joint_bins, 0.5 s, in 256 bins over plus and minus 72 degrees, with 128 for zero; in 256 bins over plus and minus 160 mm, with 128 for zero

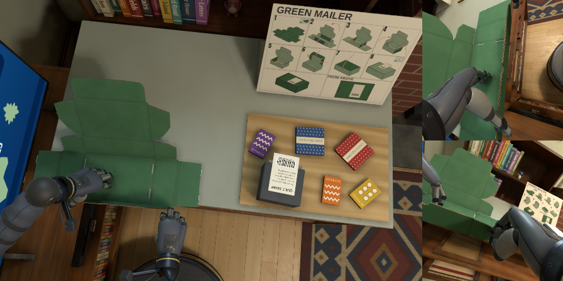R joints 28 23 -76 125 -28 -87 86, 432 16 215, 45 24 -86, 89 -10 43, 0, tips 21 44 80, 17 48 124, 6 44 75, -10 40 66, -23 39 60. L joints 34 48 -38 108 61 -84 -11, 472 245 195, -17 25 -95, -61 73 30, 96, tips 20 27 117, 21 -104 125, 0 -111 124, -12 -107 122, -28 -103 103. Torso joints 651. Base. Camera 431 -125 1214, 24 3 -97, 12 -99 0

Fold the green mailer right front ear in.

135 123 146 116 161 137 132 2 128 128 128 128 128 128 128 128 128 128 128 128 128 128 128 128 128 128 128 128 128 128 255 128 128 128 128 128 128 128 128 128 128 128 128 128 128 128 128 128 128 128
